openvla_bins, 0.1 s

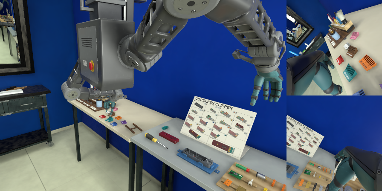R 435 16 648, -3 95 30, 83 -14 53, 96, tips 15 -12 123, 21 106 124, 4 106 125, -13 107 122. L -288 136 1468, -19 96 22, 65 29 -70, 38, tips 15 -10 124, 15 -83 125, 6 -43 74, -10 -40 66. Base. Camera 1534, 3 -95 -30

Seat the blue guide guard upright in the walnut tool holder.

128 128 128 128 128 128 255 128 128 128 128 128 128 128 128 128 128 128 128 138 138 124 120 128 135 100 128 128 128 128 128 128 128 128 128 128 128 128 128 128 128
